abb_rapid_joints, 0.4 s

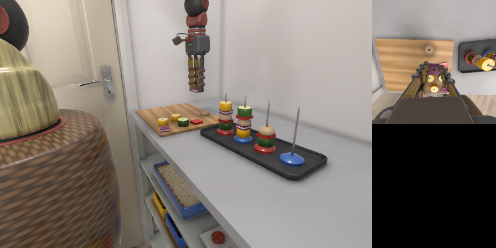R joints -1 17 27 91 1 44 18, 610 13 143, 1 1 -100, -31 -95 -1, 30. Torso joints 265. Camera -20 -510 279, 69 65 -33, 68 -74 -3
MoveAbsJ [-1.0,16.7,26.6,91.4,0.6,44.3,18.4], vmax, fine, tool0;
g_MoveTo 29.7;
Set_torso [264.9];

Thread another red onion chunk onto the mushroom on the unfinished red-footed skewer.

MoveAbsJ [8.4,11.7,25.6,94.3,0.0,47.7,8.2], vmax, fine, tool0;
g_MoveTo 25.9;
